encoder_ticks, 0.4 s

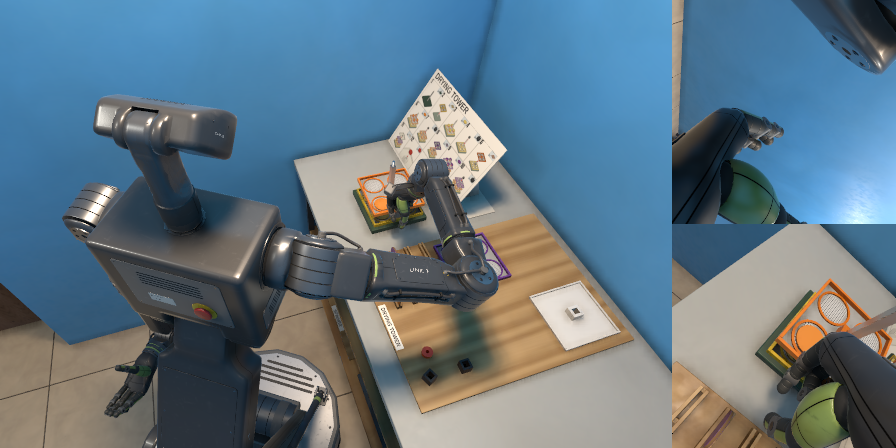R joints 41 62 -42 100 81 -75 -15, 438 -312 913, -25 -10 -96, 69 68 -25, 10, tips 15 29 124, 15 65 125, 7 43 74, -10 40 66, -22 39 60. L joints 8 18 -120 27 117 -98 -6, -144 284 701, -64 16 75, 77 15 62, 96, tips 15 12 123, 21 -106 124, 4 -106 125, -13 -107 122, -28 -104 102. Torso joints 457. Base. Camera -364 -386 1854, 61 19 -77, 29 -96 -1
2514,2752,1569,3183,2972,1189,1878,10,15,29,124,15,65,125,7,43,74,-10,40,66,-22,39,60,2143,2248,686,2356,3382,929,1974,96,15,12,123,21,-106,124,4,-106,125,-13,-107,122,-28,-104,102,457,0,0,2048

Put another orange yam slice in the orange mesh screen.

2479,2779,1583,3194,3071,1184,1660,11,15,28,124,15,65,125,6,43,74,-10,40,66,-21,39,60,2143,2247,686,2355,3382,928,1974,96,15,12,123,21,-106,124,4,-106,125,-13,-107,122,-28,-104,102,457,0,0,2048
